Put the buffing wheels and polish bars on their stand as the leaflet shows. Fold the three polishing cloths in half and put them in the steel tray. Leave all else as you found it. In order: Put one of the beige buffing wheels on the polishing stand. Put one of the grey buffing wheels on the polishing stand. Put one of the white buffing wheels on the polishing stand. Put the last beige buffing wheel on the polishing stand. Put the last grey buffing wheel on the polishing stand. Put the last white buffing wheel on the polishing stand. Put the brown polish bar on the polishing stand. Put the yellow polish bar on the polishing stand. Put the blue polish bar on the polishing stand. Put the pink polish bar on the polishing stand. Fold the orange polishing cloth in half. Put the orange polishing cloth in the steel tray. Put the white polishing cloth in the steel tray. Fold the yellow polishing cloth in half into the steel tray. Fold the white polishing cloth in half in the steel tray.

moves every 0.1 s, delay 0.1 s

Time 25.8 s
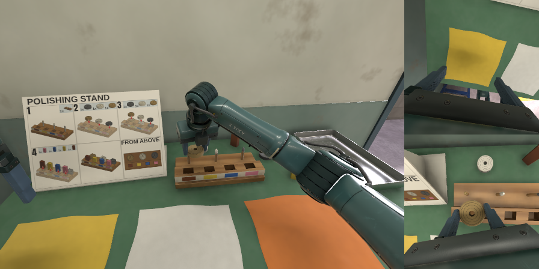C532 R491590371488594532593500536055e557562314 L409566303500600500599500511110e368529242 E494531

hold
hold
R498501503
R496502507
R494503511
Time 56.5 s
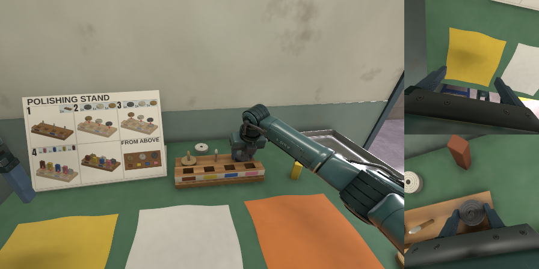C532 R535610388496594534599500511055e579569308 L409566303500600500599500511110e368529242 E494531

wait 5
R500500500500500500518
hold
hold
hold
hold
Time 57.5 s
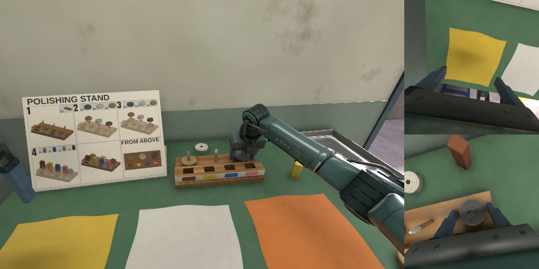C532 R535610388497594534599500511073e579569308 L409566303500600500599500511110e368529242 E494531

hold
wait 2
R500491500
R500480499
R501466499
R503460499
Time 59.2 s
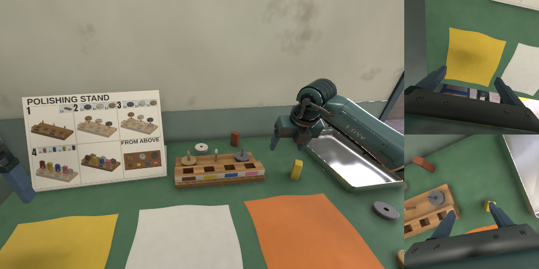C532 R570588370501594534600500496077e608562293 L409566303500600500599500511110e368529242 E494531

R543502478500505500500
R542502478500505500500
R541502478499505500500
R541502478499506500500
R542502478500506500500
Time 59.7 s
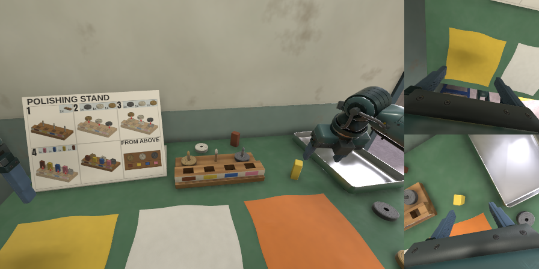C532 R592589358505594534599500487077e623559276 L409566303500600500599500511110e368529242 E494531

R542502478500505500500
R542501477500505500500
R541501478500505500500
R542502478500505500500
R543502477500505500500
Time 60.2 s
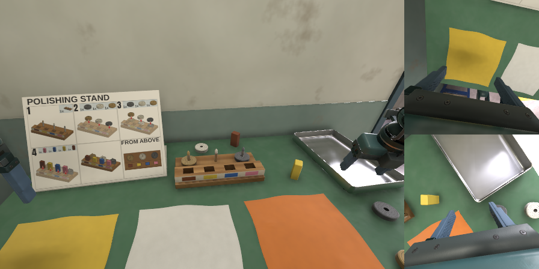C532 R614590347508594534597500477077e631548257 L409566303500600500599500511110e368529242 E494531

R542502477500505500500
R541501478500506500500
R542502478499506501500
R542502477499505500500
R540505478500505500500
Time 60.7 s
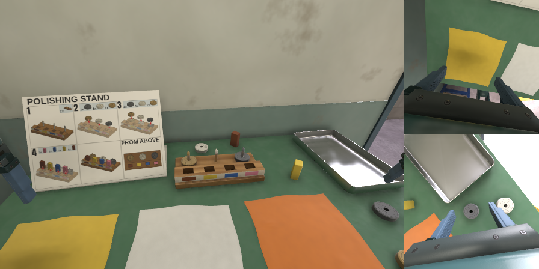C532 R636591335511594532595500468077e633534242 L409566303500600500599500511110e368529242 E494531

R538510479500505500500
R535519481500504500500
R531526483500504500500
R525525487
R518518491500502500500
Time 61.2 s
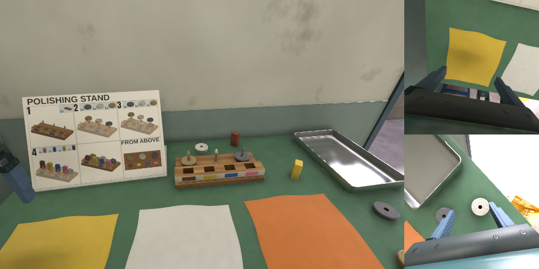C532 R654601326513594532592501461077e632529238 L409566303500600500599500511110e368529242 E494531

R509509495
R502503498
hold
hold
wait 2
R500501500
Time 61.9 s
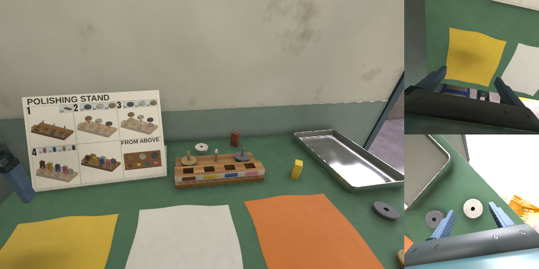C532 R656603325513594531592500460077e632529238 L409566303500600500599500511110e368529242 E494531

R500503500
R500505501
R500505501
R500505500500501499500
R500506500
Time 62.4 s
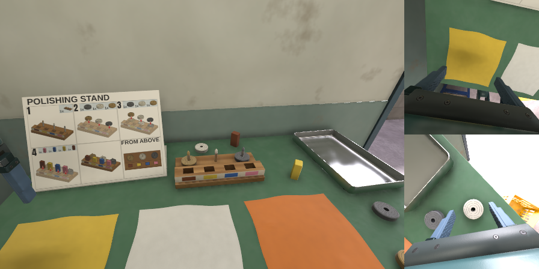C532 R656605325514594531592500460077e633530238 L409566303500600500599500511110e368529242 E494531

R500506500
R500506501
R500506501
R500506500
R500506500
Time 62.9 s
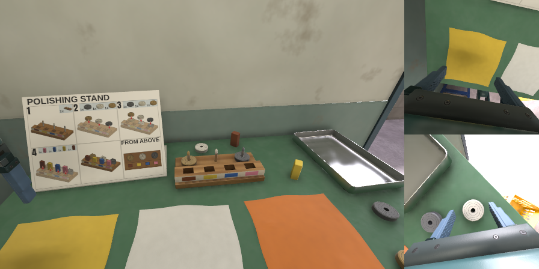C532 R656608325514594531591500459077e633530239 L409566303500600500599500511110e368529242 E494531

R500506500
R500506500
R500505500
R500505500
R500506500
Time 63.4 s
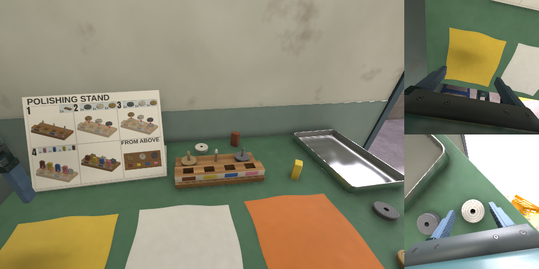C532 R656611325514594531591500459077e633531240 L409566303500600500599500511110e368529242 E494531

R500506500
R500506500
R500506500
R500506500
R500505500
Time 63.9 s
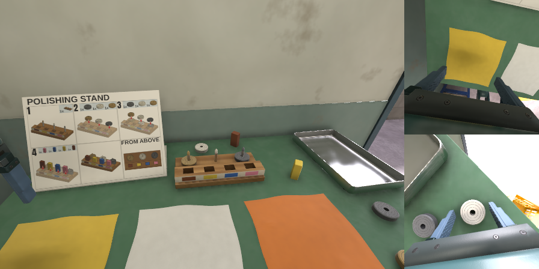C532 R656615325514594531591500459077e633532241 L409566303500600500599500511110e368529242 E494531

hold
hold
hold
R500500500500500500494
hold
R500500500500500500494
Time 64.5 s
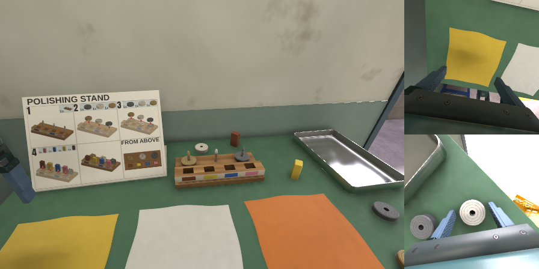C532 R656615325514594531591500459071e633533241 L409566303500600500599500511110e368529242 E494531

hold
R500500500500500500494
hold
R500500500500500500494
hold
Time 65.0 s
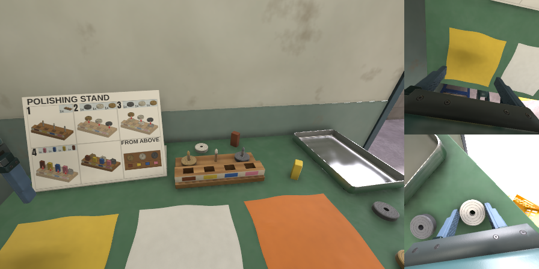C532 R656615325514594531591500459055e633533241 L409566303500600500599500511110e368529242 E494531

R500500500500500500494
hold
hold
hold
R500491500
R500480500
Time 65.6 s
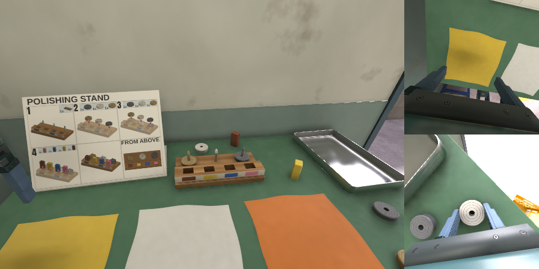C532 R656614325514594531591500459054e633532241 L409566303500600500599500511110e368529242 E494531

R500467500
R498460501
R491461504500498500500
R482467507500495500500e500500495
R473474512500493500500e501504500
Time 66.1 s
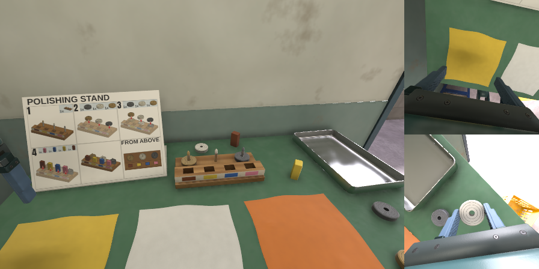C532 R652596327513594532593499462054e632528237 L409566303500600500599500511110e368529242 E494531

R465480515500492500500
R461484517500492500500
R460487517500492501500
R460492517500493501500
R458497518500494500500
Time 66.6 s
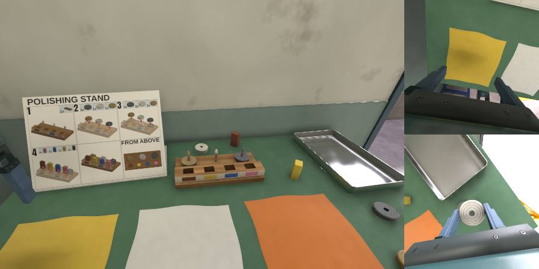C532 R633588335509594533597500476054e633533241 L409567303500600500599500511110e368529242 E494531

R457501518500496500500
R458502518500496500500
R458501518500495500500
R458501518500495500500
R458501518500496500500
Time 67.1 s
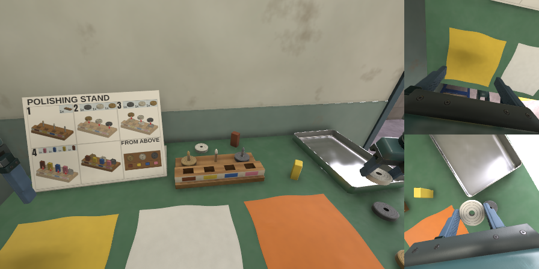C532 R610588344506594534599499484054e632546255 L409567303500600500599500511110e368529242 E494531

R458501518500496500500
R458501518500496500500
R458501518500495500500
R457501518500495500500
R458501518500496500500
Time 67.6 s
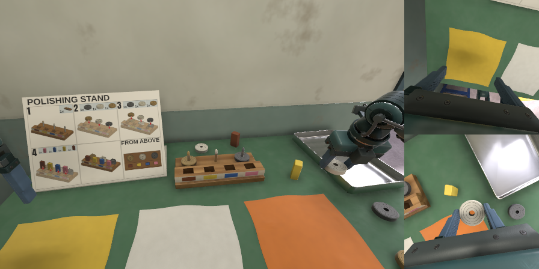C532 R588588353503594534600499492054e623560274 L409567303500600500599500511110e368529242 E494531

R458501518500496500500
R458501517500495500500
R458501517500495500500
R458501518500496501500
R458501518500496501500
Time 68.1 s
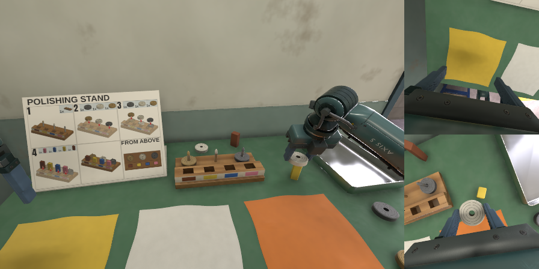C532 R566589362500594534600500500054e610566290 L409567303500600500599500511110e368529242 E494531

R458501518501495500500
R458501517501495500500
R458501517501496500500
R459501517500496500500
R458500518500495500500
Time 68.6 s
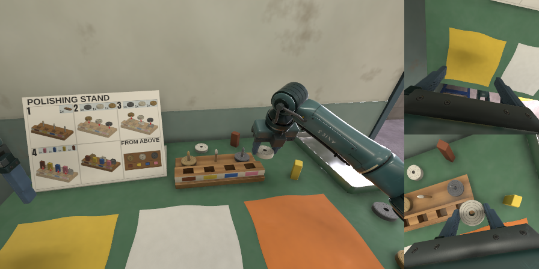C532 R543590371498594534600500508054e593566303 L409567303500600500599500511110e368529242 E494531

R458500518500495500500
R458501518501496500500
R458501517501496500500
R459501517501496500500
R460503516500495500500
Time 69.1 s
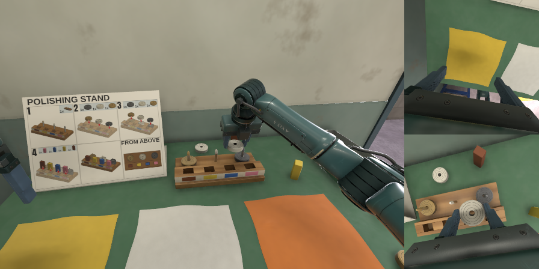C532 R521590380495594534599500516054e574563312 L409567303500600500599500511110e368529242 E494531

R464506515500496500500
R477510510
R490514504501499501500
R497511501
hold
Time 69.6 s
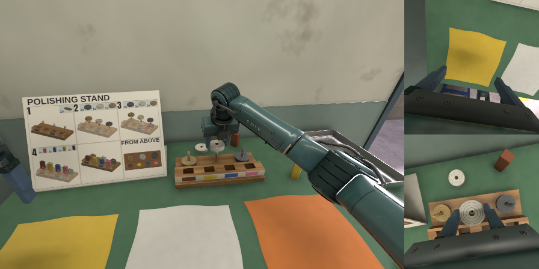C532 R510595385493594534598500520054e564563313 L409567303500600500599500511110e368529242 E494531

hold
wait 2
R500501501
R500502502
R500503501
R500504500
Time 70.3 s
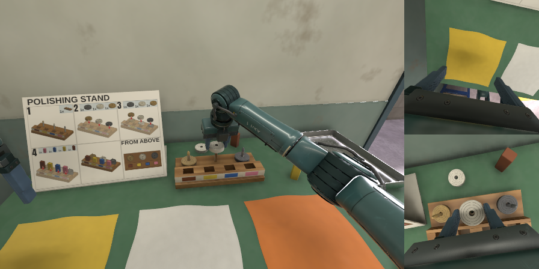C532 R510596385493594534598500520054e564563313 L409567303500600500599500511110e368529242 E494531

R500506500
R500506500
R500506500
R500499501
hold
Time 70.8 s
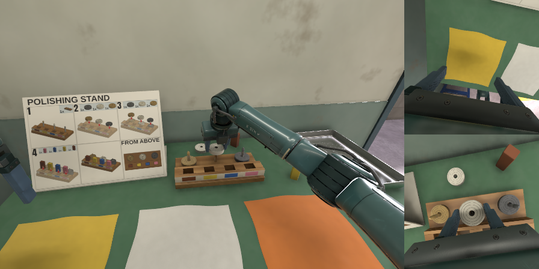C532 R510598385493594533598500520054e564564313 L409567303500600500599500511110e368529242 E494531

hold
hold
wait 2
R500500500
R500501499
R500502499
